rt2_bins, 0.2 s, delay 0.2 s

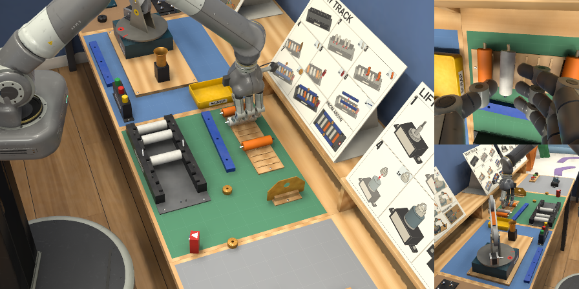R 658 160 71, -1 17 -99, 31 -94 -16, 27, tips 0 -26 175, 30 24 178, 0 24 178, -30 24 178. Base. Camera 489 -1245 1238, 5 73 -68, 100 -6 1

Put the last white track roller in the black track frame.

0 128 128 128 128 128 128 211 128 128 128 128 128 128 128 128 128 128 128 128 128 128 128
